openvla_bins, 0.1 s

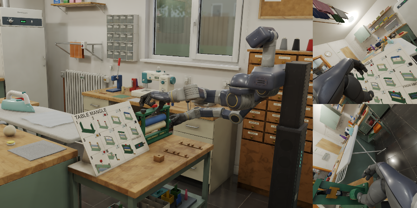R 82 113 2113, -56 22 -80, -78 19 60, 43, tips 14 18 124, 24 75 125, 6 76 125, -10 40 66, -21 39 60. L -41 25 1530, -58 74 34, 77 64 -9, 54, tips 15 -12 124, 24 -81 125, 6 -81 125, -9 -40 66, -22 -39 59. Base. Camera 644, 3 -97 -22

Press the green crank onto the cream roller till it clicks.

126 129 128 129 128 134 114 128 128 128 128 128 128 128 128 128 128 128 128 128 128 128 128 128 128 128 128 128 144 128 128 128 128 128 128 128 128 128 128 128 128 128 128 128 128 128 128
